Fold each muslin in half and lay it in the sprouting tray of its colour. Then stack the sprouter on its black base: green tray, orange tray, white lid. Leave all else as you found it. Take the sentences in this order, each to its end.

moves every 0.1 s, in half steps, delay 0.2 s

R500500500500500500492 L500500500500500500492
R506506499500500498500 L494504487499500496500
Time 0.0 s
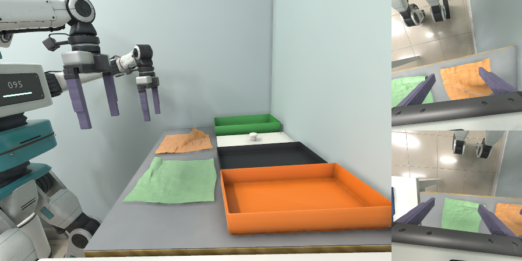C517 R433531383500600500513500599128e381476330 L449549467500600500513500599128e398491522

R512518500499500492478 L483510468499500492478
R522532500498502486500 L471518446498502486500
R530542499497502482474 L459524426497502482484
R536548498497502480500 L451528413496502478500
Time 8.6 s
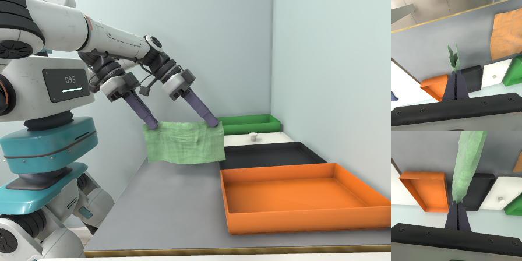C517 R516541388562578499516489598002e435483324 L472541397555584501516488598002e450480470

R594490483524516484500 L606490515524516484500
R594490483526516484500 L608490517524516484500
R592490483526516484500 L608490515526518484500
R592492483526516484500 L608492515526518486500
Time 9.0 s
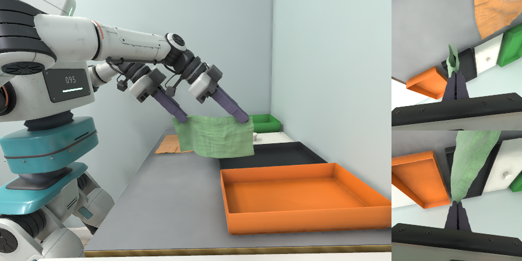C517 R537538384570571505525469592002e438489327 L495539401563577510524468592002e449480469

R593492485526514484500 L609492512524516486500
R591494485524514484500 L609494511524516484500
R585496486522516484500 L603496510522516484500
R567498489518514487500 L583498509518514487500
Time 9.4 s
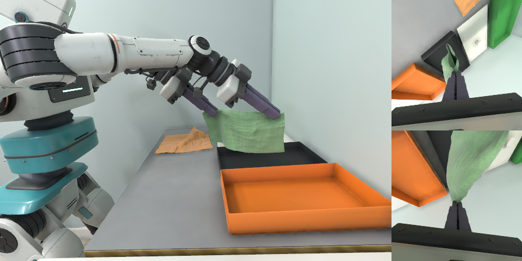C517 R554537380577563509531451582002e441494331 L516537404571569515530451582002e449481467

R548498494513508490500 L556500505513510492500
R524498496507504495500 L528500499
L508500499502502498500
R500500502
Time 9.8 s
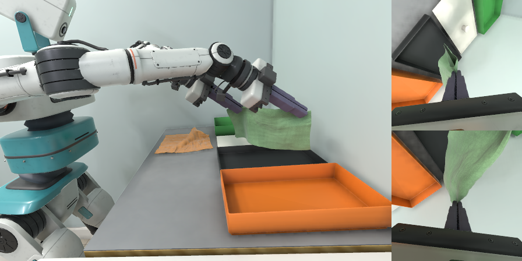C517 R570536378583555509533438571002e445500342 L535536407578560517533437571002e450484462

hold
hold
B499500505
B499500518
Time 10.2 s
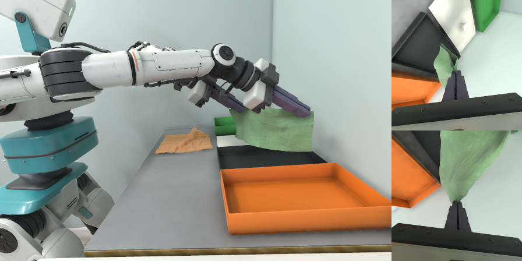C517 R570536378583554509533437571002e445500342 L535536407579559517533437571002e450484462

L500500500 B500500529
R501500506 B500500528
L500502502 B500500516
R499498496 L498500498 B503500510
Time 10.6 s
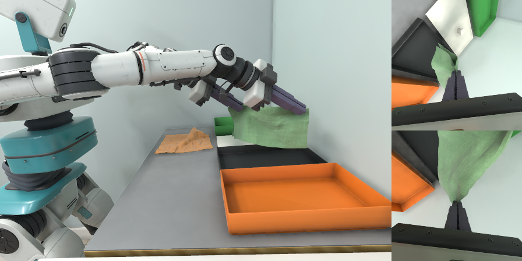C517 R572536388583554514529437572002e448500346 L535536415578559521529437572002e447484466

L499498496 B508500517
L502502502 B514500531
R501504506 L503502506 B519501545
R501502506 B523501556
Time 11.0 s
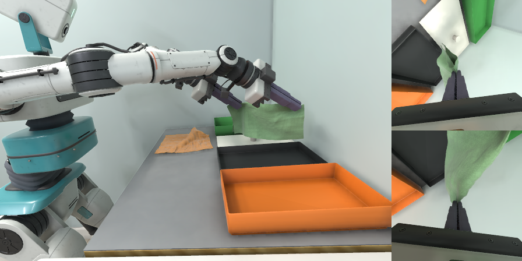C517 R574535398582554518526437573002e453500350 L536536423577559525525437573002e446484471

L500500502 B527502564
R500500502 B529502570
R500500502 B530502573
L498500502 B530502573
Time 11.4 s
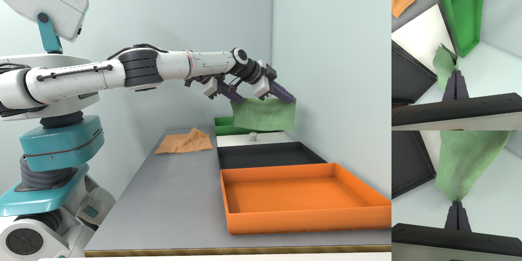C517 R586536441577555533512437577002e479500374 L544536458571559538511437577002e446484490

R500498500 B529502570
B526502564
B522501556
L500498498 B518501545
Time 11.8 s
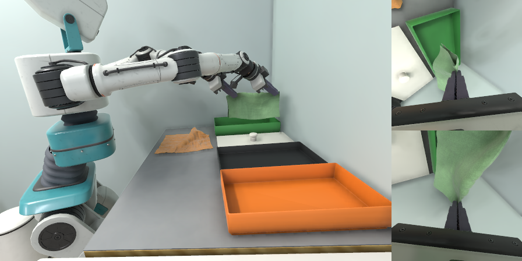C517 R589536491568555549495437578002e498500402 L544536499561560553494437578002e442484509

R501498496 B513500533
L501500496 B508500519
R501498496
R501498494 L501498496
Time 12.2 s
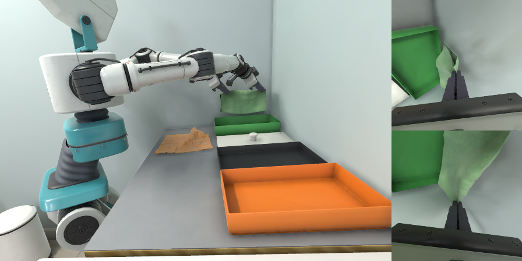C517 R585536520562555557485438577002e506500417 L540536522553560560485437576002e438484517

hold
hold
hold
R500500500 L500500500
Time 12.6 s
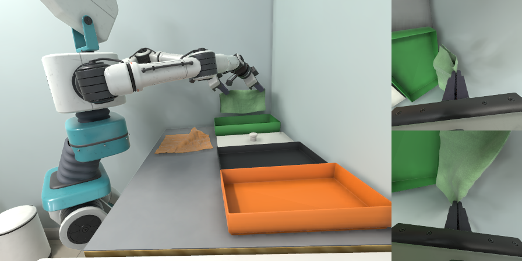C517 R585536519562554557485437576002e506500416 L540536522553560560484437576002e438484516

hold
hold
hold
hold
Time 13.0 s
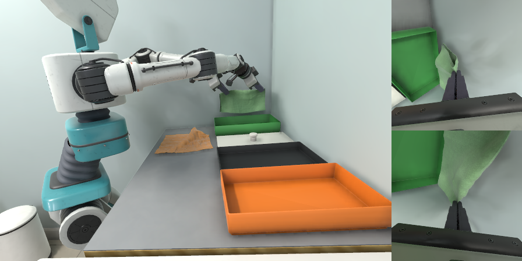C517 R585536520561554557485437576002e506500416 L540536522553560560484437576002e438485516

hold
hold
hold
hold
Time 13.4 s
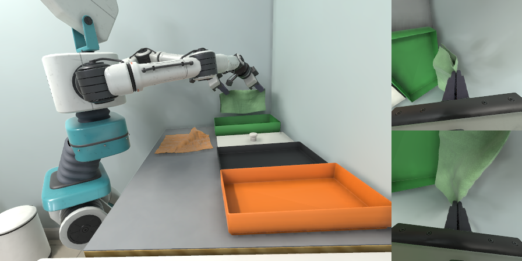C517 R585536520561554557485437576002e506500416 L540536522553560560484437576002e438485516

hold
hold
hold
hold
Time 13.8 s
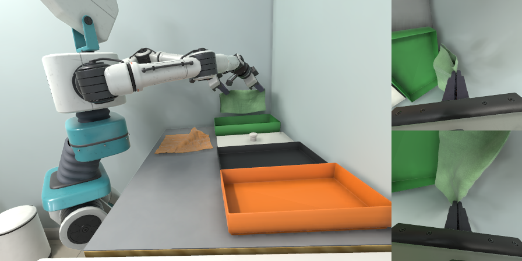C517 R585536520561554557485437576002e506500416 L540536522553560560484437576002e438484516

hold
hold
hold
hold
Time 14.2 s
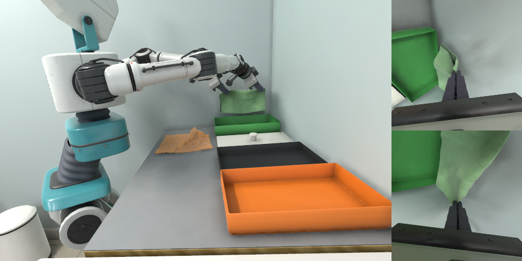C517 R585536520561554557485437576002e506500416 L540536522553560560484437576002e438484516

hold
R498508486 L499508484
R497520472 L499520472
R500540476 L498540476
R501558492 L499558492
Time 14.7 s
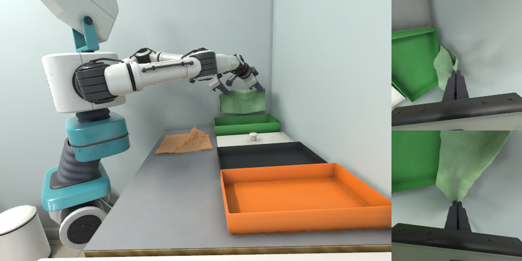C517 R585536519561554557485437576002e507500415 L540537521553560560484437576002e439485516

R500566498498500500500 L499566496496500501500
R500564490494500499500 L500564490494500501500
R498558474488500500500 L498556476490500502500
R497548460484500501500 L496548462484500501500
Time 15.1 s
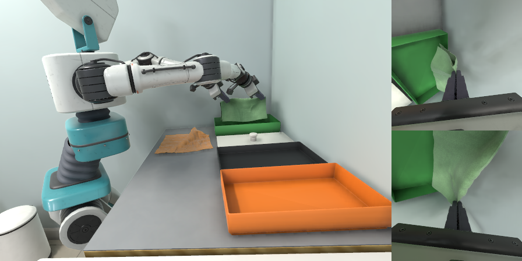C517 R585547516561555557485438577002e508505411 L540548518553560560484438577002e441490514

R497542454480500503500 L497542456480500501500
R496540452478500504500 L497540454478500502500
R496542452478500502500 L497544454478500502500
R495546454480500501500 L497546454478500502500
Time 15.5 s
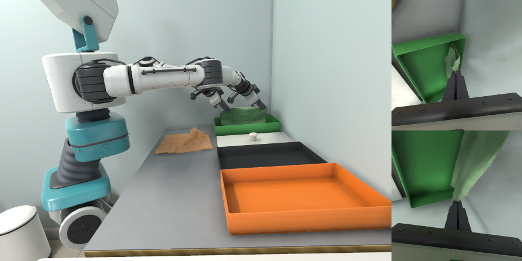C517 R585560507561562549485448584002e510507407 L539560509552568552485448584002e442496513

R497550456480500501500 L497550456478500502500
R497550458480500501500 L497550460480502501500
R498544462480500503500 L496544464482502501500
R497536470484500503516 L497534470486500500516
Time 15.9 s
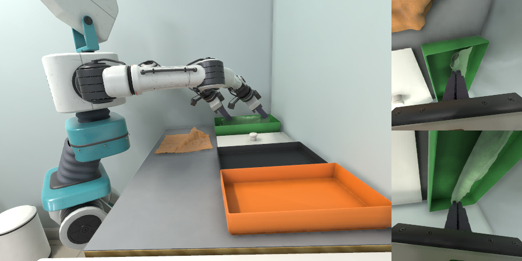C517 R584569498561568540485460590002e510508405 L539569501552575541485460591002e443500513

R497520482 L499520484492500501500
hold
hold
hold
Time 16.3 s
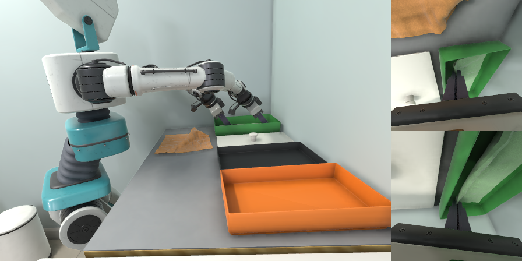C517 R583576492560573533485470594002e510509404 L538576494551579533486469594002e443504512

hold
hold
hold
hold
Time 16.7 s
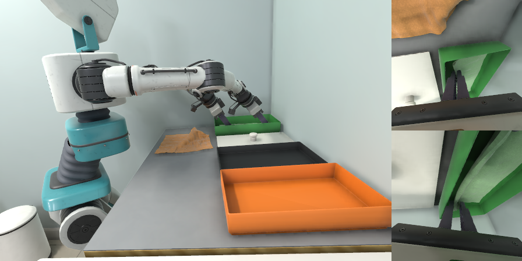C517 R583576492560573533486470594018e510509404 L538576495551579533486470594014e443504512

hold
R487484496 L489482494
R470464493 L476464490
R460446490 L466448489
R453444487500500500503 L466442493500498500503
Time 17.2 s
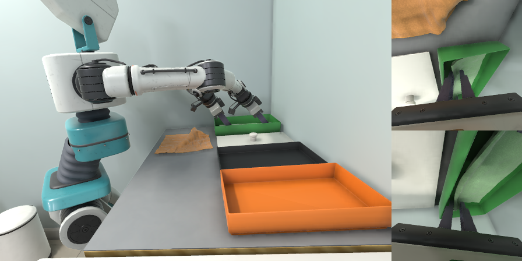C517 R582574491560573532486470594018e511506401 L537574494551579533486470594018e442501514

R446454470 L481446507
R441468451500500500507 L499454520500500500507
R438484431 L518464534
R426498419498496500505 L537468563500496500507
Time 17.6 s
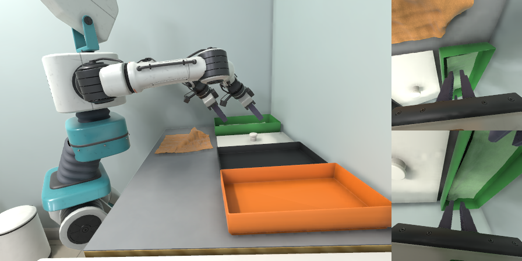C517 R572564487560573533486470594018e512501394 L531564493551579533485470594018e440495518

R411504413 L550472595
R431496410505492495505e484494387 L539482552495494507505
R435500409 L536476547
R433500412502498500505 L536474549498498502504
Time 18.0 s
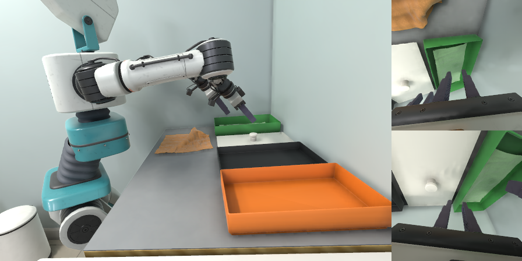C517 R558562470560574530488471595030e512498376 L536557502553578533487469594031e438493520

R433502414500498500500 L537474551
R438502417 L534476547
R451502433 L528480536
R466502453 L520486525
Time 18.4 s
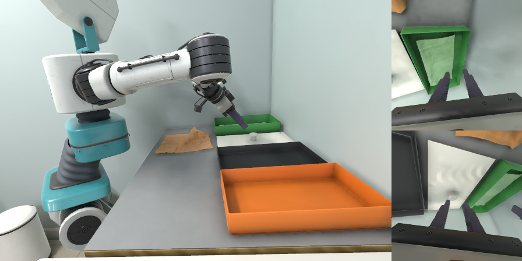C517 R542562448560573533485469594040e504500350 L545550514551580533486470594040e440494516

R482502475 L510494514
L503500506502500498503
hold
hold
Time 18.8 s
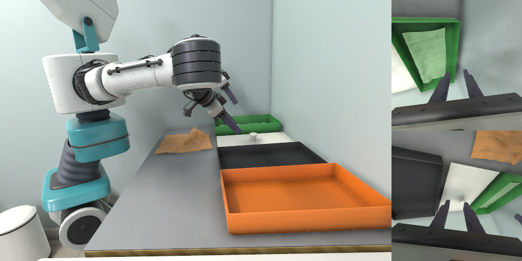C517 R536562440560573533485469594040e500501343 L549548519551580533486470594040e441495514

L500498500
hold
hold
hold
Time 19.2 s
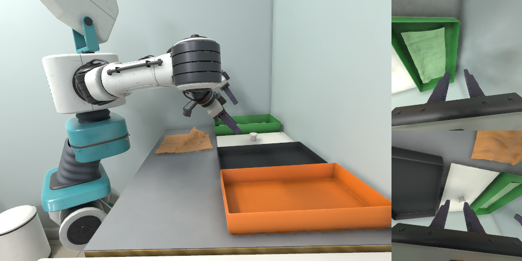C517 R536562440560573533485470594040e500501343 L549548519551579533486470594043e441495515

B495500500
B483500499
B468500499
B458500499
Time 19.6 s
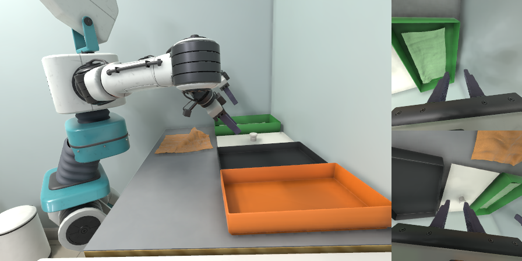C517 R534562438560573533485470594040e498501342 L547548518551579533486470594043e439495513

B457500499
B466500499
B483500499
hold
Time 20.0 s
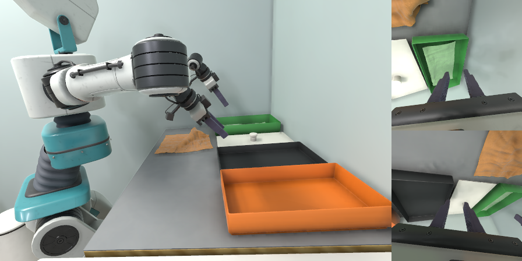C517 R518561428560573533486470594040e483501332 L532547507552579533486469594043e425495503

hold
hold
hold
hold
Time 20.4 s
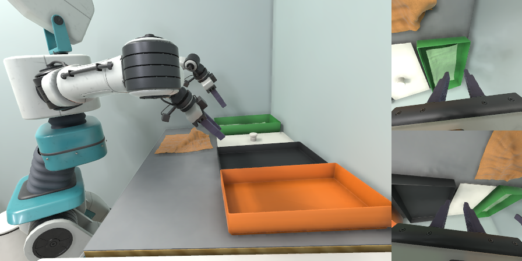C517 R518562428560573533486470594040e482501332 L532548507552579533486470594043e424495503

hold
R484504513498502500500 L493508493498500500500
R466506528494502503500 L483514483494500501500
R449510547491504506500 L474524476490500502500
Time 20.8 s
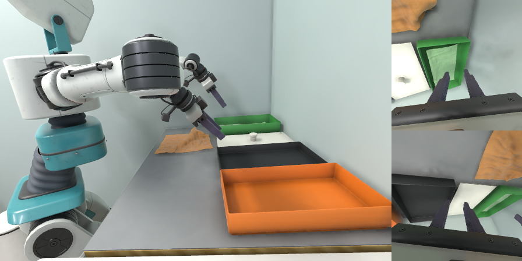C517 R518562428560573532486470594040e482501332 L532548507552579533486470594043e424495503

R434514557489506506500 L468530467488500502500
R427516563489508506500 L464534463488500504500
R427514563489506506500e528486635 L464534463488500504500
R427514563487506506500 L464534463486500502500
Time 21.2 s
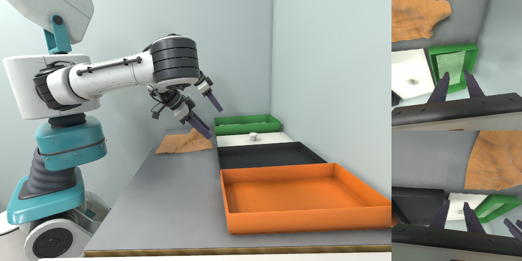C517 R506564438558577525490476597040e490499348 L526553500551582527486476596043e422495508

R427514563487506506500 L463534461486500502500
R425516565489506506500 L463534461488500504500
R425516563489506506500 L463534461488500504500
R425514563489506508500 L463534461487500504500
